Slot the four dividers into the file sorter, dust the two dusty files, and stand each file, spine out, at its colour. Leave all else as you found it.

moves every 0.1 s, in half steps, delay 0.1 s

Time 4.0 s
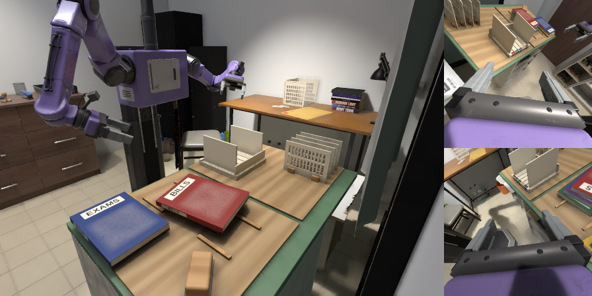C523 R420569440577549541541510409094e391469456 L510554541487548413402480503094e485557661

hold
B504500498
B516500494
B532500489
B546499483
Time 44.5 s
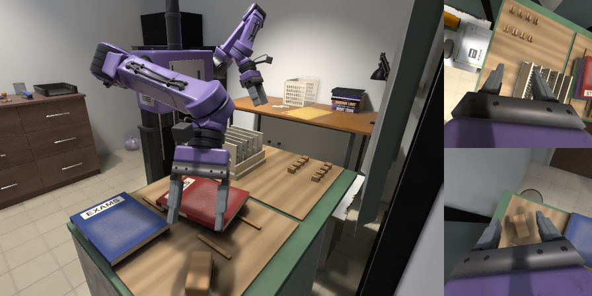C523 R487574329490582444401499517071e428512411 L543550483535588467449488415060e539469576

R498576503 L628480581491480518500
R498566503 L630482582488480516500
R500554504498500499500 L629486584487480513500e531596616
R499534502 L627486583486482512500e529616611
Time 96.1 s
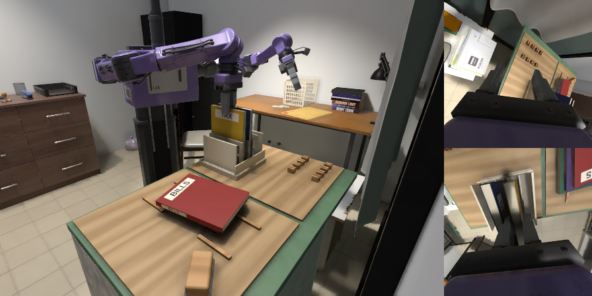C523 R504553452501600499435500424025e421515455 L581540513526579444460456420060e540522619

hold
R500490500
R499464502502500501500
R499434502
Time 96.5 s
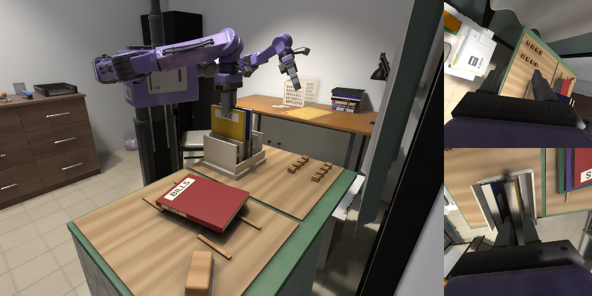C523 R504550452501600499435500424022e422514456 L581540513526579444460456420060e540522619

R499416502
R498418492495494497516
R495440465480478490500
R493464438466460487516
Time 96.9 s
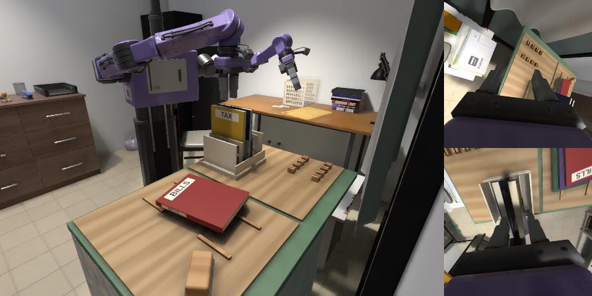C523 R504538450503600496438499422038e422506458 L581540513526579444460456420060e540522619

R494488417458448484500
R494504408455444485516
R495520406455444485500
R496532405456444488516
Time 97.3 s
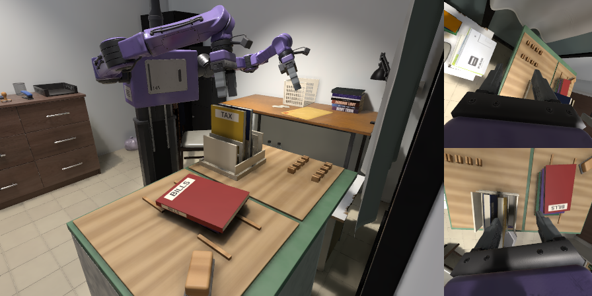C523 R503537435517595473465481408070e413507451 L581540513526579444459456420060e540522619

R495542404458444489500
R492548404458442489507
R491552406458442489500e423568461
R487554408458442489500
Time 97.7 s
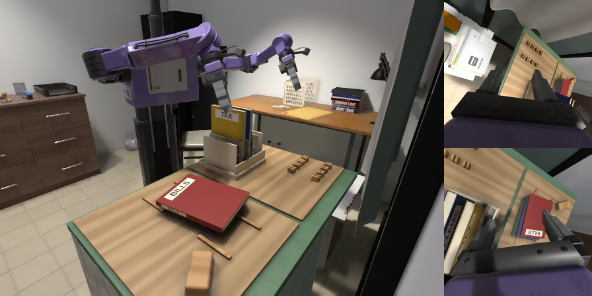C523 R502545419535584459495458409093e400516443 L581540513526579444460456420060e540522619

R485556412459442487500
R481556414459442487500
R479556418459440487500
R474554422460442485500
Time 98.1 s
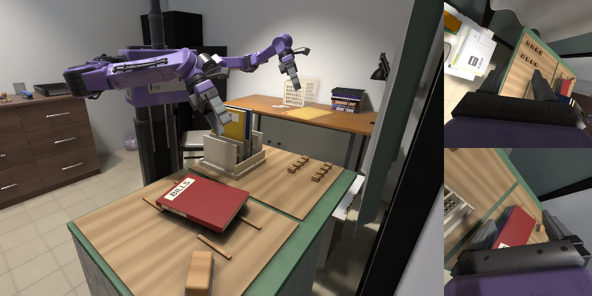C523 R499555403556570456521437426093e386528440 L581540513526579444460456420060e540521619

R469554428458442484500
R465552435457444482500
R460550441455446482500
R458550449453450481500e439548512
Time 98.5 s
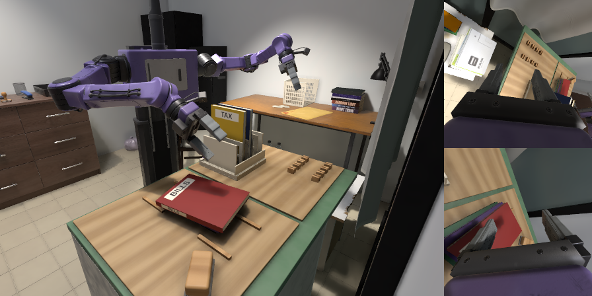C523 R493565392576554463536419454093e373537440 L581540513526579444459456420060e540521619

R457550458451458480500
R460548465453466481500
R472532476466480487500
R487516487
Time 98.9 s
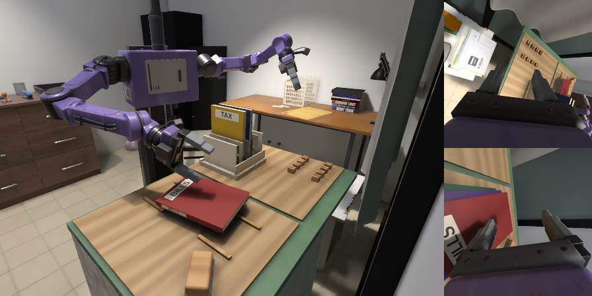C523 R486573385588536469533407486093e365544443 L581540513526579444459456420060e540522619

hold
hold
hold
hold
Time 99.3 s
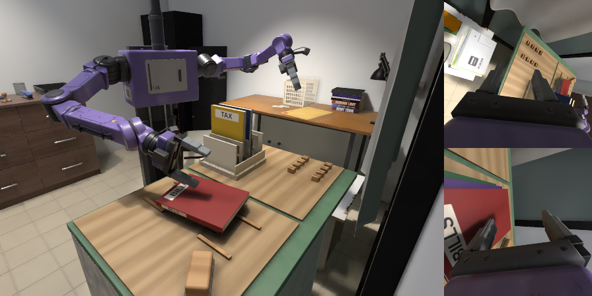C523 R486573385588535469533406488093e365545443 L581540513526579444460456420060e540522619

hold
R498516499498502499500
R498530499498506499500
R497538498
R498532499
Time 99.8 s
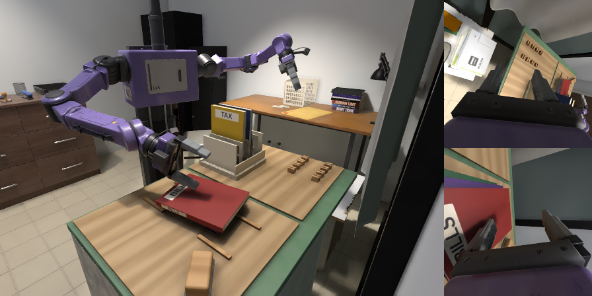C523 R486577385588534467532406488093e365546443 L581540513526579444460456420060e540522619

hold
R497508501
R485504510
R468504518
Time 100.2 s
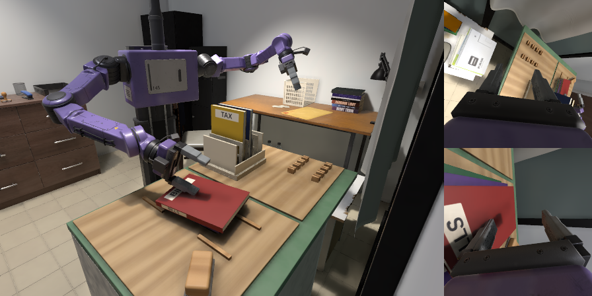C523 R486579385588534466531406488093e365547444 L581540513526579444460456420060e540522619

R456504527
R450504529
R452504530
R456504527
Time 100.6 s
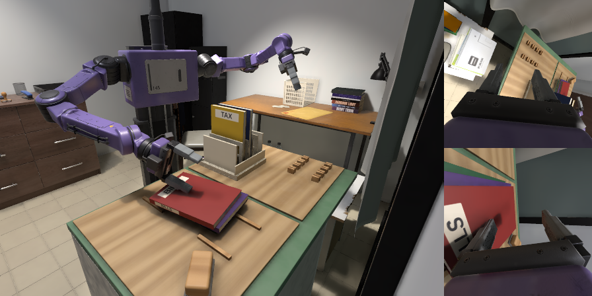C523 R478579389588534466532406488093e356545445 L581540513526579444459456420060e540522619

R470504519
R484500511
R490490506
R486478508500500500500
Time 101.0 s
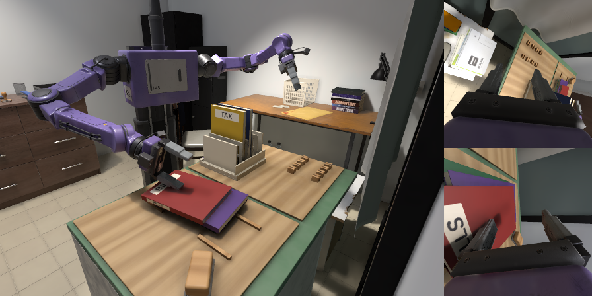C523 R474579392588534466532406488093e351545447 L581540513526579444460456420060e540522619

R460476520498500496500
R434484537496500491500
R413496548496500488500
R409498551495500485500
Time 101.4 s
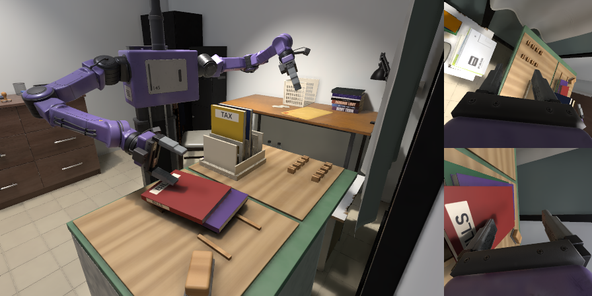C523 R466576396589531465529405489093e341542451 L581540513526579444460456420060e540522619

R409500551495500485500
R415504549495498485500
R443522536
R475544518497498493500
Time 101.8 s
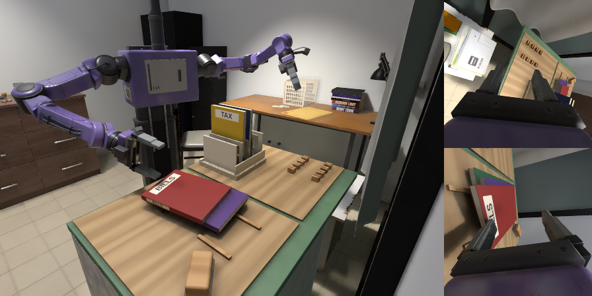C523 R450577404591522465521403492093e328540460 L581540513526579444459456420060e540522619

R502562504
R509566496
R507546497
hold
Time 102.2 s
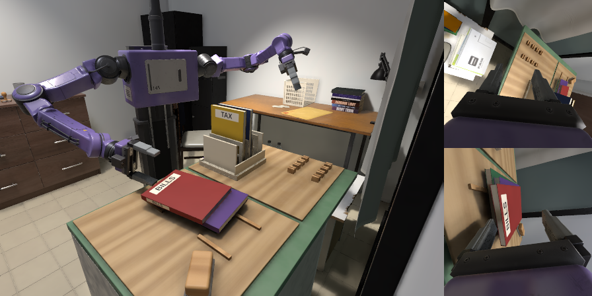C523 R450587405591520465519402493093e330546460 L581540513526579444460456420060e540522619

hold
hold
hold
R516500493502502501500
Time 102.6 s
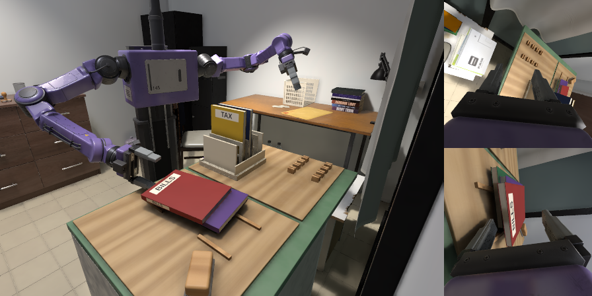C523 R450588405591520465519402493093e330546460 L581540513526579444460456420060e540522619

R530500488
R544500484502504501500
R542502483
R530500488
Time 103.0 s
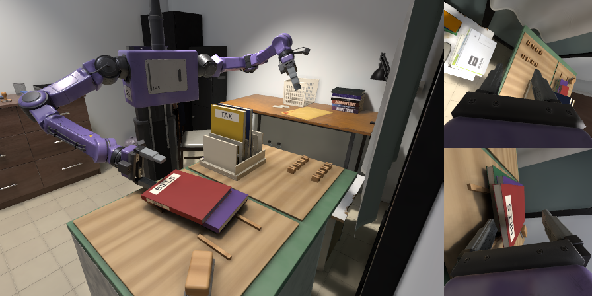C523 R456588403591521464520402492093e335551459 L581540513526579444460456420060e540522619

R514500492500502500500
hold
R499500502500500500460
R500498500500500500460
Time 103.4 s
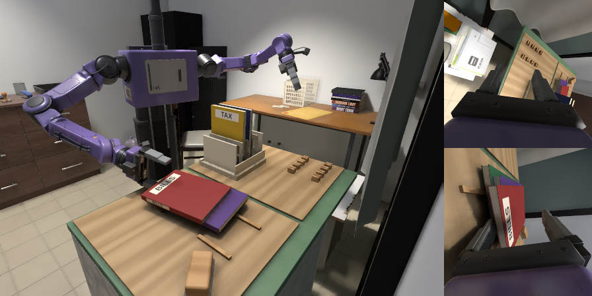C523 R458588402591521463520402492071e336553459 L581540513526579444459456420060e540522619

R500498500500500500460
R500498500500500500460
R500498500500500500460
R500498500500500500480
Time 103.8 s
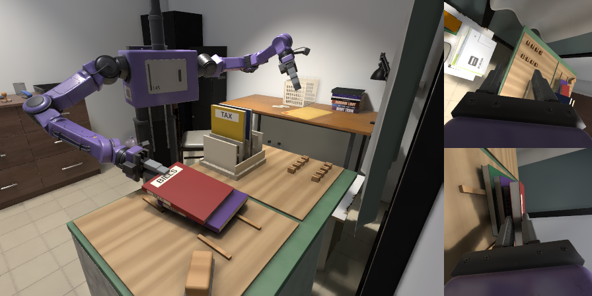C523 R458588402591521463519402492018e336553459 L581540513526579444460456420060e540522619

R500502500
hold
hold
R500500500499500502500
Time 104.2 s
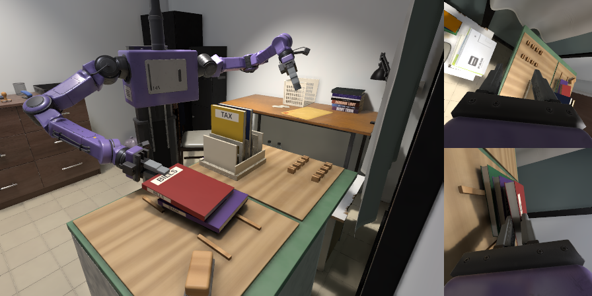C523 R458588402591520463519402491017e336553459 L581540513526579444460456420060e540522619

R500494500
R500466500
R502430504503500502500
R512390519521498501500
R523366539538496499500e489426475
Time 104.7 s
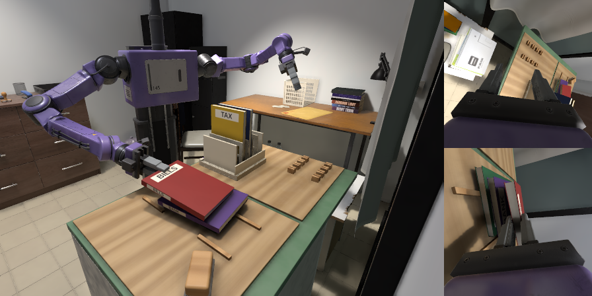C523 R458582402590522463519402490016e334551459 L581540513526579444460456420060e540522619

R532348552549498496500e495414469
R532348559551500496500e500418472
R529348561550504495500e503434479
R526348566546506493500e511450481
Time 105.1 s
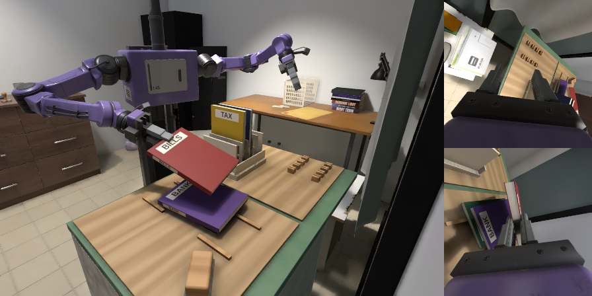C523 R464554412590533473520411459015e334536454 L581540513526579444460456420060e540522619

R522352572545508494500e516458481
R521354578543510495500
R520358584543512495500
R518362590541514497500e542458472
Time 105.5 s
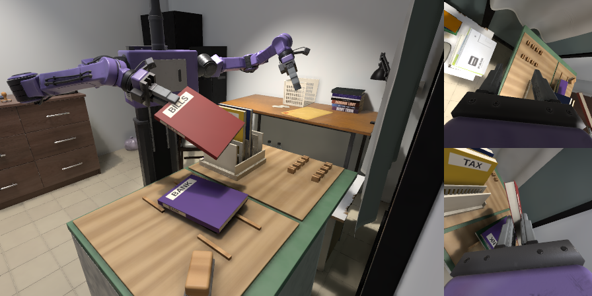C523 R467532423589539477516424437015e338530450 L581540513526579444460456420060e540521619

R513370599543518498500e548450470
R510378608544520501500
R504392621546524502500
R503406632546526504500
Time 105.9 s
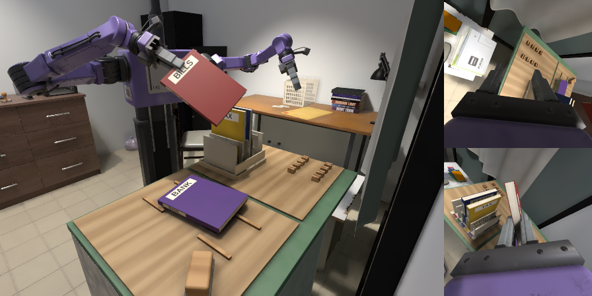C523 R469510441586546478509444418015e349520444 L581540513526579444460456420060e540521619

R498430643548530505500
R496456651550534509500
R496494656552538515500
R497530654551542519500
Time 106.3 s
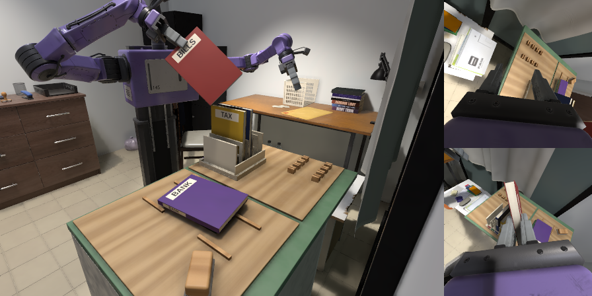C523 R469499465578558478494471404015e364506442 L581540513526579444460456420060e540521619

R503568644547544523500e616444509
R508598631545546527500
R516620610538546530500
R523634590534546532500
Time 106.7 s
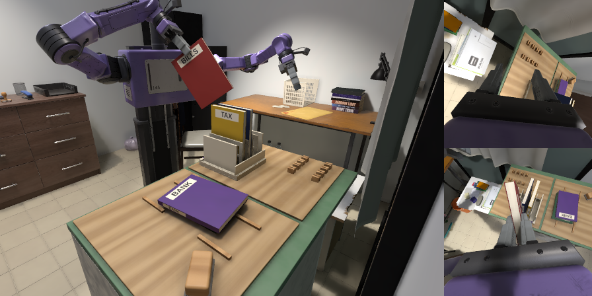C523 R469511490562576478470496405015e385497444 L581540513526579444460456420060e540521619

R532642571529544534500
R539644556524544533500
R542636539518540532500
R540618526511534528500
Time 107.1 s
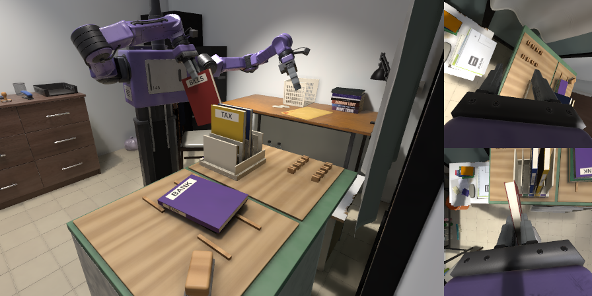C523 R475536502538590478445503416015e406501449 L581540513526579444460456420060e540521619

R527576514506522517500
R513534505
R503506499502502501500
hold
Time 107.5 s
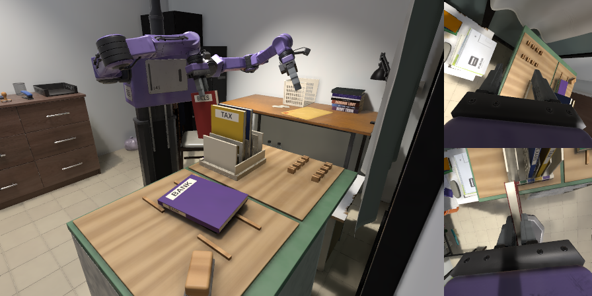C523 R480549505525594478435499424015e413504452 L581540513526579444460456420060e540521619

hold
R519498483
R540498468
R553500455500502500500
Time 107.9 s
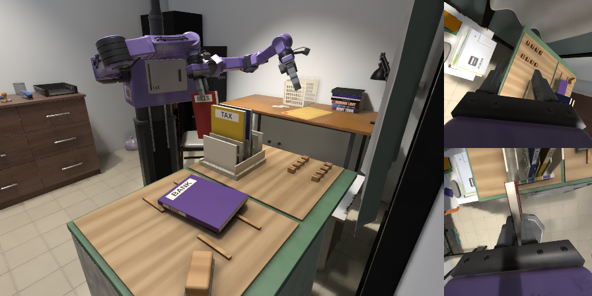C523 R481549503525594478435500424015e413504452 L581540513526579444460456420060e540521619

R558500450502502501500
R563500445503502502500
R569500439504500505500
R577500434506500506500
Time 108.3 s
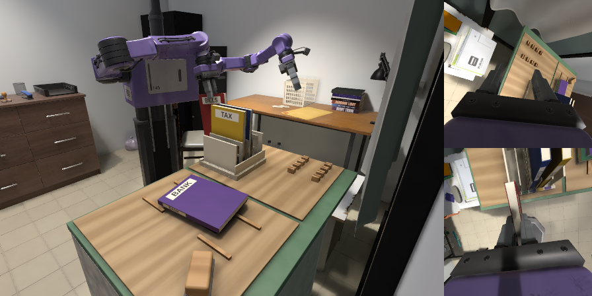C523 R493549493523595480434500424015e415505453 L581540513526579444460456420060e540521619

R579500431508500510500
R580500432510500511500
R581500430508500510500
R581500430508500510500
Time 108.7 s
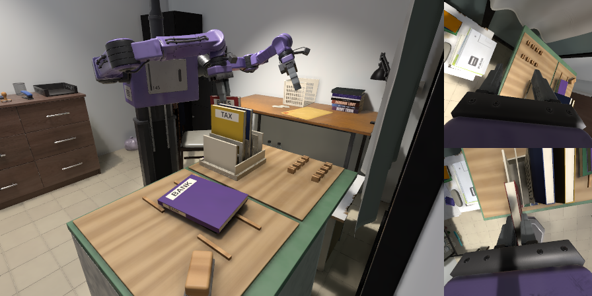C523 R506550483517597485434500424015e421506457 L581540513526579444460456420060e540521619

R578500432508500510500
R564498443
R548500459
R527504479
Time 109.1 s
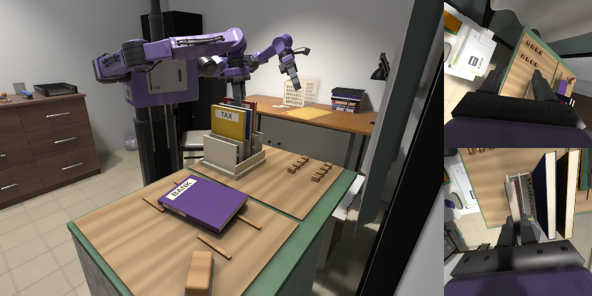C523 R518550471512599490434500424015e430507466 L581540513526579444460456420060e540521619

R509510493
R500516500
R496516502
R497512501
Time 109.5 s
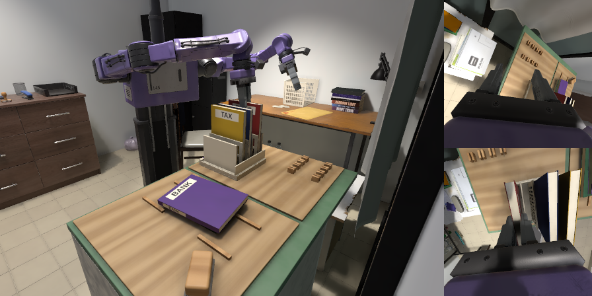C523 R521553470512599489434500424015e431508466 L581540513526579444460456420060e540521619

hold
hold
R500498500
hold
hold
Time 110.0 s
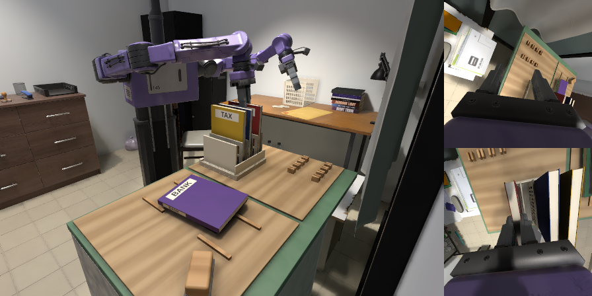C523 R521553470512599489434500424015e431508466 L581540513526579444460456420060e540522619

hold
hold
R498500499500500500510
R498500499500500500507
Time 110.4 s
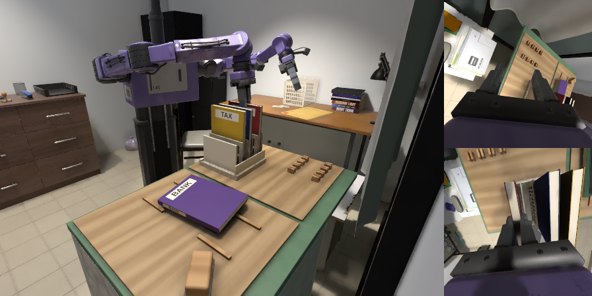C523 R521553470512599489434500424017e431508466 L581540513526579444460456420060e540521619

hold
hold
R499492502
R495468504
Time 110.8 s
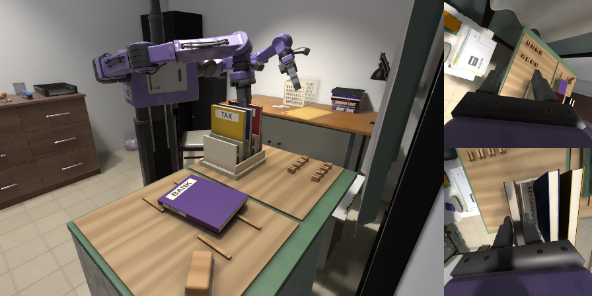C523 R521553469512599489434500424022e431508466 L581540513526579444460456420060e540521619

R493440508
R493420508
R489418496497494498521
R477428453486474492500
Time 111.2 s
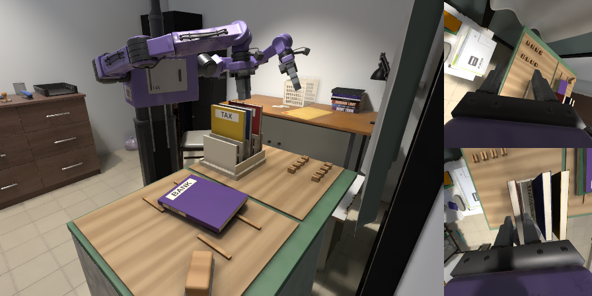C523 R519541470513599489435500424026e430502468 L581540513526579444460456420060e540521619

R463446413475456487538
R455468385465442484500
R453488379463440485522
R454508382460440485500
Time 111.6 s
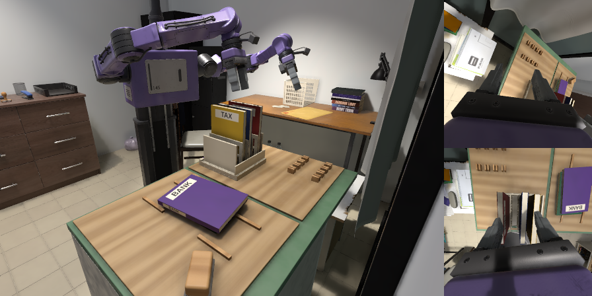C523 R513534454526594477460489409087e417499456 L581540513526579444459456420060e540522619

R455522387457442486507
R454536389453444488500
R452548390451446489500
R451556391450448491500
